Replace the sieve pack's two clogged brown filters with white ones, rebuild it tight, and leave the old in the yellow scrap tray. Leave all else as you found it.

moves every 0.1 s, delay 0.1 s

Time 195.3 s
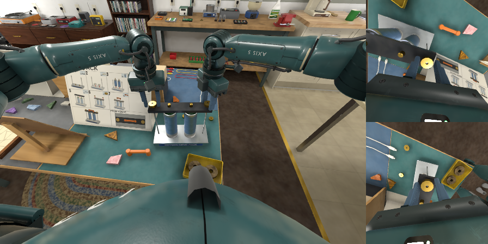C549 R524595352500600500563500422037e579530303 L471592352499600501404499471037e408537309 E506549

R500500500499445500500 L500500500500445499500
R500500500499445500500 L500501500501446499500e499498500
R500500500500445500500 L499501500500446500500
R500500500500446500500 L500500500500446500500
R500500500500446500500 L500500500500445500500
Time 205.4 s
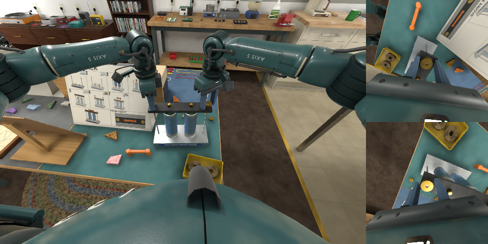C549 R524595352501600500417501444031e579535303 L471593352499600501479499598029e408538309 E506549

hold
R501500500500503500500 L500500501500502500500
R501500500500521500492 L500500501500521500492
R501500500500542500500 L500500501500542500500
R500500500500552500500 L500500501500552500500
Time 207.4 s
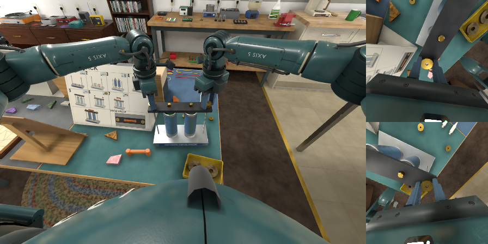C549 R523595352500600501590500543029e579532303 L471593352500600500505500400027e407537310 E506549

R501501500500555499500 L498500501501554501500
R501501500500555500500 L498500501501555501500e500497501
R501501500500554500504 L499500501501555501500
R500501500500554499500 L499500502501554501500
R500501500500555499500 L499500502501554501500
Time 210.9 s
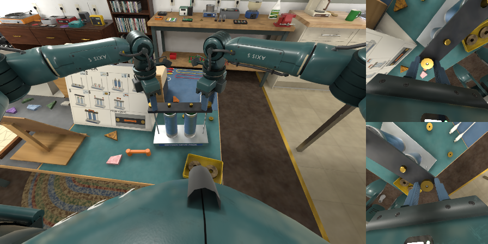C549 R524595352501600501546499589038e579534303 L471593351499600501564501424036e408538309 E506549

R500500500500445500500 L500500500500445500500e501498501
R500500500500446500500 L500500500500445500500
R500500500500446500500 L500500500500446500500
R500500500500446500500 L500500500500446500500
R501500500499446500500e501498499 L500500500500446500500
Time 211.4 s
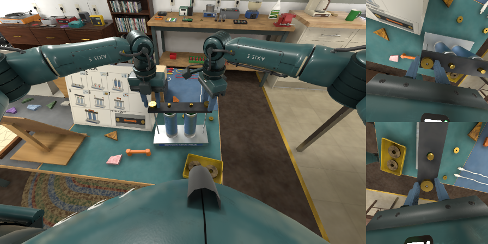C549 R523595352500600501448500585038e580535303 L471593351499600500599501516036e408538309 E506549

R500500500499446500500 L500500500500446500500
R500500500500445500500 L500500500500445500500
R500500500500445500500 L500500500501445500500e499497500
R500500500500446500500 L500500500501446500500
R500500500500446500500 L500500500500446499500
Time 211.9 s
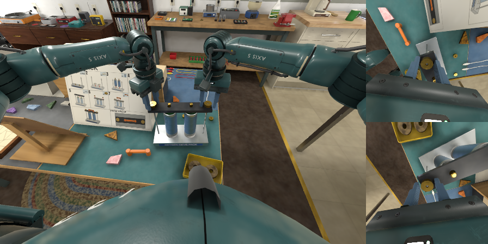C549 R524595352500600500400500499038e580535303 L471593351499600501537499593036e408537309 E506549

R500500500500449499500 L500500500500449499500
R500500500500468499500 L500500500500468500500
hold
hold
R500500500500500500482 L500500500500500500482
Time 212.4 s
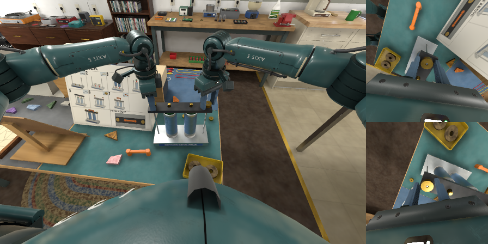C549 R524595352501600500417501444038e579535303 L471593351499600501479499598036e407538309 E506549

hold
hold
hold
R500500501500504500500 L500500500500504500500
R500500501500523500500 L500500500500523500500
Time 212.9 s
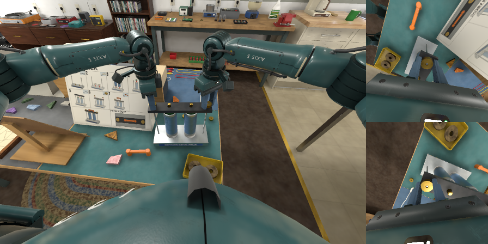C549 R524595352501600500417501444027e579535303 L471593351499600501479499598029e408538309 E506549

R500500501500542500490 L500500500500542500500
R500500501500551500500 L500500500500551500500
R500500501501553500500 L500500500500553500500
R500500501501554500500 L500500500500553501500e501497501
R501500501501554500500 L500500500500553501500
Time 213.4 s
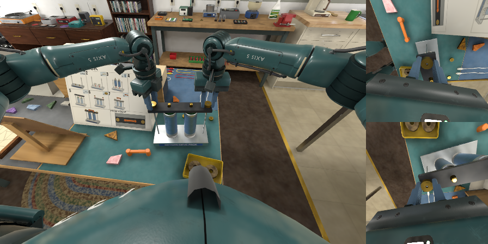C549 R523595352501600500402501522027e579535303 L471593352500600501558499582029e407538309 E506549

R501500501501553500500e500495500 L500500500500553501500
R501500501501553500500 L500500500500553501500
R501500501501553500500 L500500499500553501500
R501500501501553500500 L500500499499553501500
R501500501501553499500 L499500499499553501500
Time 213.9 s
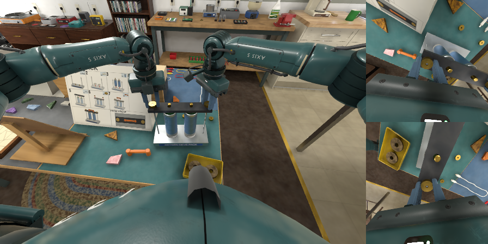C549 R523595352500600499466501594027e579533303 L471593352500600501600500496029e408538309 E506549

R501501500501553499500 L499500500500552501500e500497501
R501501500501553499500 L499500500500552501500
R501501500501553499500 L499501500500553501500
R501501500501553499500 L499501500500553501500
R501501500501553499500 L499501500501553501500
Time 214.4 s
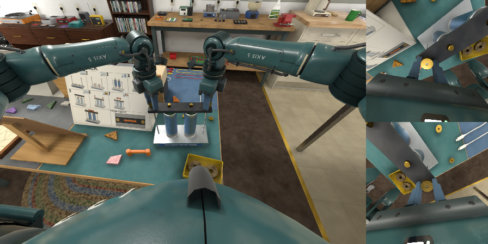C549 R523595352500600500561500579027e579533303 L471593352500600500550500414029e408538309 E506549

R501501500501552499500 L499501500501552501500
R501501500500551499500 L499501500501551501500
R501501500500542499500 L499500500500542501500
R501501500500532499500 L499500500500532501500e500497501
R500501500500528499500 L501500500500527501500
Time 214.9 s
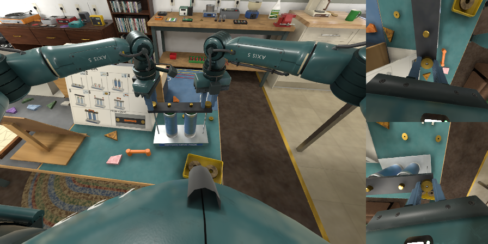C549 R524595352500600500600500504027e579532303 L471593352499600501465501406028e408538309 E506549

R500501500500525499500 L501500499500524500500
R500501500500517499500 L501500499500516500500
hold
hold
R501501501500502500516 L501500499500501500517
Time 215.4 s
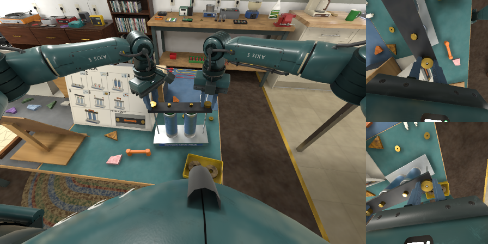C549 R524595352501600500597499477028e579532303 L471593352499600502441501419027e408537309 E506549

hold
hold
R498501500
hold
hold
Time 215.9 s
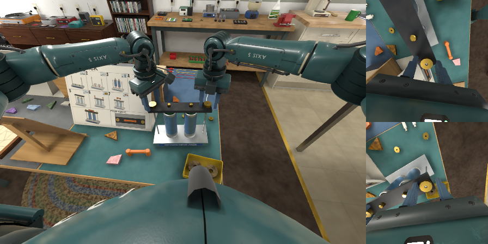C549 R524595352501600500597499475043e579532303 L471593351499600502440501420044e408537310 E506549

R498499500 L500498500
R498496500 L500495501
R499492500 L499492501
R501488499 L499490499500500500496
R505483492 L492488493499497500500
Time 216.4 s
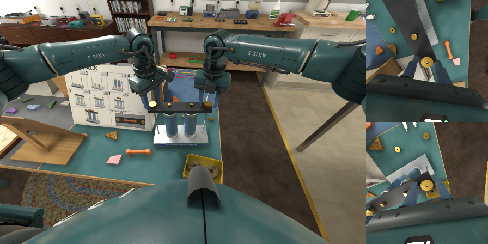C549 R524593352501600500597499475044e580530303 L471591352499600502440501420044e407536309 E506549

R510479483e518485492 L484489487499493500500
R519479472e530484486 L475497479500490500500
R526481464e537486481 L469508473500487500500
R529484460 L473523472499485500500
R531485460500500499500 L480535475499484500500
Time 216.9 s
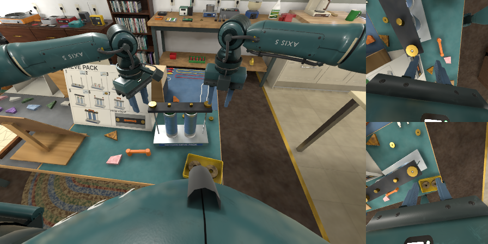C549 R533582339500600501597500475044e596523294 L459590342499600501455501411040e393537300 E506549

R532485460 L486543480499484500500
R532484460 L491546484500484500500
R531482461 L493548486500483500500e494514493
R531481461 L494547488500484500500
R531481461 L494546490500486500500
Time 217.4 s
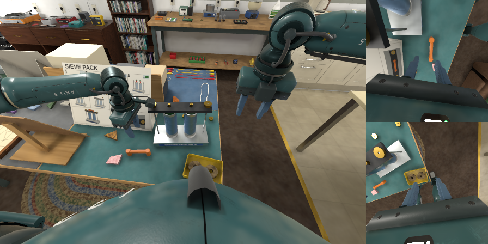C549 R550573317501600501597500475044e615520277 L453614332499600501485501401040e388546295 E506549

R531480462 L495544491500487500500
R530479463 L497533494500491500500
R529479464 L498522497500496500500
R523484471 L499511499
R516489480
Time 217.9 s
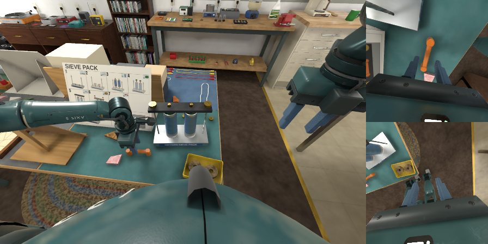C549 R565562297500600501597500475044e628522256 L451633329499600500501500400040e389553294 E506549

R508494490 L500500500500500500500
hold
hold
hold
hold
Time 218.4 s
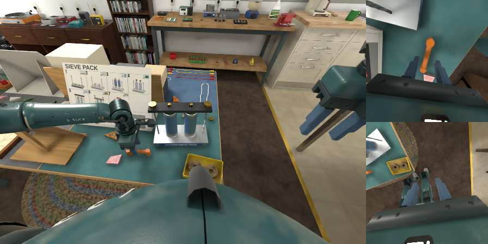C549 R568560293501600500597499475044e629522253 L451633329499600500501500400040e389553294 E506549

Re499504501 L499512501
L499524502500501500500
L500525501
L500519501
L500511500
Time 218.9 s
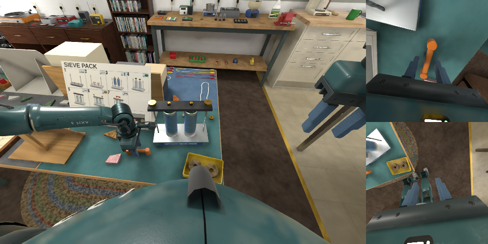C549 R568558293501600500597499475044e629521253 L451640329499600500500500400040e391556294 E506549

hold
hold
L500500500500500500460
hold
hold
hold
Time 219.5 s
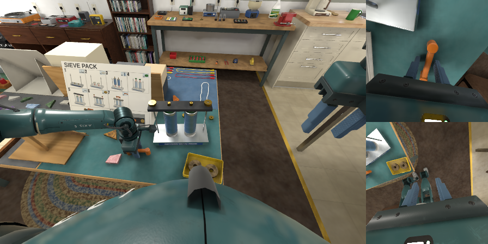C549 R568558293501600500597499475044e629521253 L451642329499600500500500400027e391556295 E506549

hold
hold
hold
hold
L500497500
L500493500
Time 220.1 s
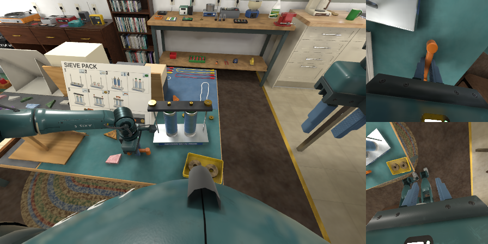C549 R568558293501600500597499475044e629521253 L451641329499600500500500400013e391556295 E506549

L500489500
L500485499
L500476496
L502466493
L508458491
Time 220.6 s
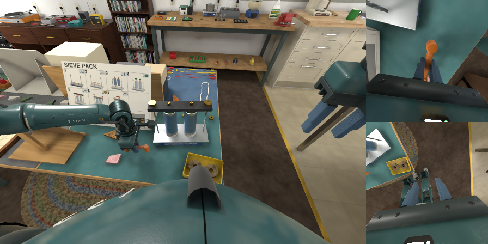C549 R568558293501600500597499475044e629521253 L451630328499600501500501400013e388552293 E506549

L515455491
R501500500 L522456494
L527458497e513483516
L530460501
L533462505
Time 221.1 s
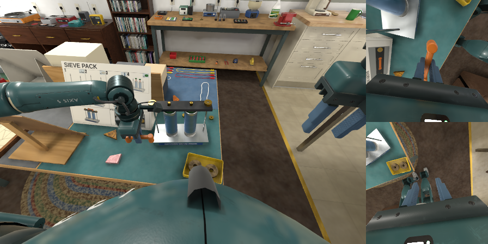C549 R568558293501600500597499475044e629521253 L463606325499600501501501400013e393543299 E506549

L535465509
L536468513
L538471517
L539475520
L540480523
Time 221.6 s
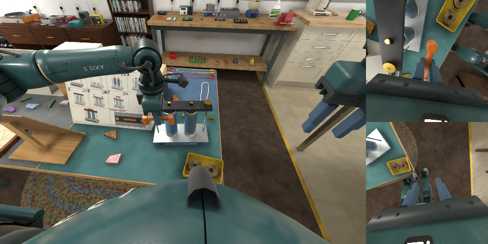C549 R568558293501600500597499475044e629521253 L484589332499600500501500400013e411537311 E506549

L537485525501500500500
L529491521
L520495516
L509499509
L502500503
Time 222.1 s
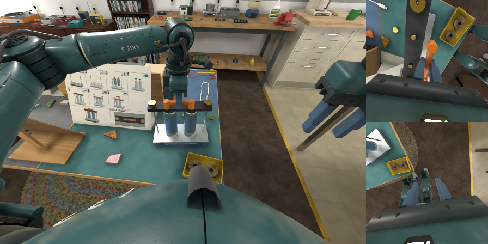C549 R568558293501600500597499475044e629521253 L498584342499600500501500400013e427534316 E506549

hold
L500500500
hold
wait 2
L500501507
L500502515
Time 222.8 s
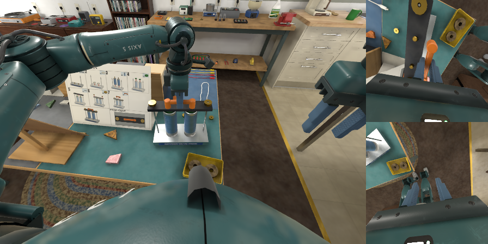C549 R568558293501600500597499475044e629521253 L498584343499600500501500400013e427534316 E506549

L500503518
L500503518
L500503515
L500504511
L499503506501500500500
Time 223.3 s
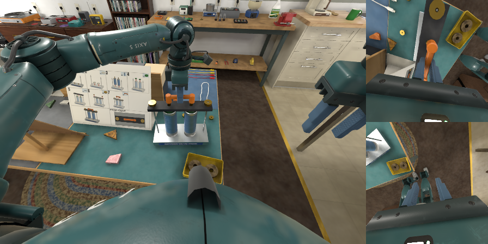C549 R568558293501600500597499475044e629521253 L498586351499600500501500400013e430535317 E506549

hold
L500499501
hold
hold
hold
L500501499
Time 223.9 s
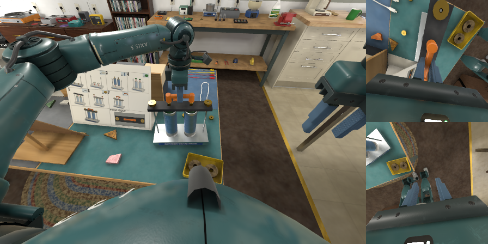C549 R568558293501600500597499475044e629521253 L498586352499600501501501400013e431535317 E506549

L500502499
L500503500
L500504500
L500505500
L500505500
